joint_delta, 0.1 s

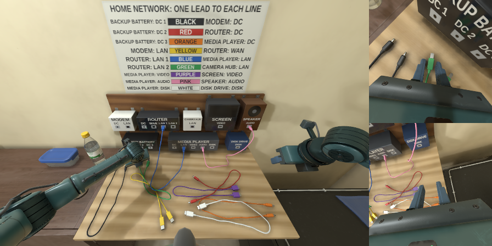R joints 40 84 -42 130 63 -70 48, 424 -343 217, 50 0 -87, 0 -100 0, 30. L joints 45 32 -60 80 25 -75 72, 581 253 15, 44 23 -87, 48 -88 0, 25. Torso joints 493. Base. Head 0 34. Camera 117 0 589, 83 0 -56, 0 -100 0

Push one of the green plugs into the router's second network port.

R501498500499500498499500 L499499499496499504501475 B500500500
